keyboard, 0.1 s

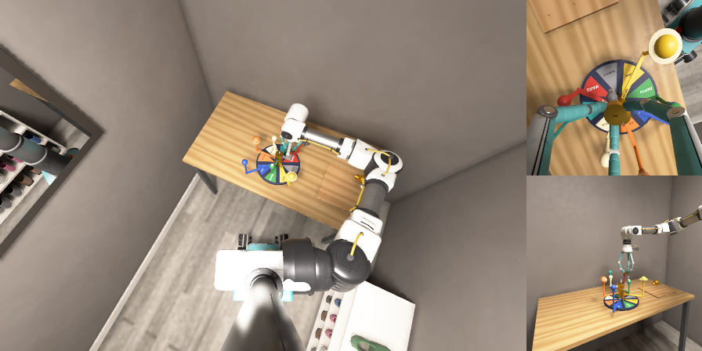R 130 1036 539, 0 100 -1, -97 0 -25, 27, tips 0 -19 199, 17 11 199, -17 10 199. Base. Camera 2027, 0 93 36, 100 0 0

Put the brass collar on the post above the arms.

> a6 f9 w3 x15
